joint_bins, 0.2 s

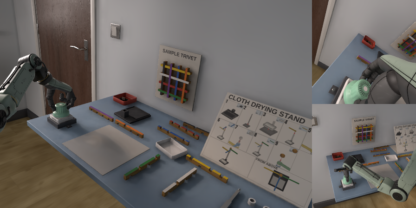R joints -40 7 103 -27 -84 46, 525 273 887, 0 1 -100, 99 -15 0, 45, tips 20 23 148, 31 87 150, 8 87 149, -14 52 68. Torso joints 723. Base. Camera -64 -728 1421, 74 54 -40, 62 -78 9

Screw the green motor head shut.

118 142 110 105 98 185 66 128 128 128 128 128 128 128 128 128 128 128 128 128 128 128 128
